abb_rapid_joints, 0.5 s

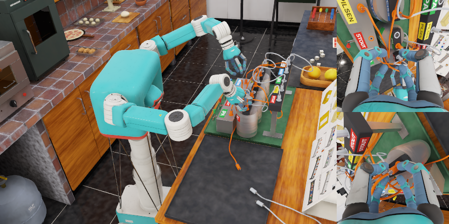R joints 88 41 -66 92 -107 64 80, 577 -32 201, 49 39 -78, -87 22 -44, 27, tips 0 -20 123, 20 0 123, 0 20 123, -21 0 123. L joints 96 53 -63 96 -91 82 92, 537 130 282, 41 -21 -89, 83 48 27, 35, tips 0 25 123, 24 0 123, 0 -24 123, -25 0 123. Torso joints 453. Base. Camera 621 -1337 1138, -25 77 -59, 97 23 -11
T_ROB_R: MoveAbsJ [88.0,40.7,-66.2,91.8,-107.0,63.6,80.4], vmax, fine, tool0;
T_ROB_R: g_MoveTo 27.0;
T_ROB_R: Set_thumb [0.0,-20.2,123.5];
T_ROB_R: Set_index [19.8,0.0,123.2];
T_ROB_R: Set_middle [0.0,20.2,123.1];
T_ROB_R: Set_ring [-21.1,0.0,122.8];
T_ROB_L: MoveAbsJ [96.1,53.4,-62.5,96.3,-91.2,82.2,92.3], vmax, fine, tool0;
T_ROB_L: g_MoveTo 35.4;
T_ROB_L: Set_thumb [0.0,24.6,123.1];
T_ROB_L: Set_index [24.1,0.0,122.8];
T_ROB_L: Set_middle [0.0,-24.2,122.9];
T_ROB_L: Set_ring [-25.3,0.0,123.5];
Set_torso [453.0];
Set_base [0.0,0.0,0.0];

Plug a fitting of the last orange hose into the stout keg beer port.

T_ROB_R: MoveAbsJ [88.0,40.7,-66.2,91.8,-107.0,63.7,80.5], vmax, fine, tool0;
T_ROB_R: g_MoveTo 6.0;
T_ROB_R: Set_thumb [0.0,-9.2,122.2];
T_ROB_R: Set_index [9.0,0.0,121.4];
T_ROB_R: Set_middle [0.0,8.3,121.3];
T_ROB_R: Set_ring [-7.4,0.0,121.3];
T_ROB_L: g_MoveTo 35.6;
T_ROB_L: Set_thumb [0.0,24.4,123.1];
T_ROB_L: Set_index [24.4,0.0,122.9];
T_ROB_L: Set_middle [0.0,-24.4,123.1];
Set_base [0.1,0.0,0.0];
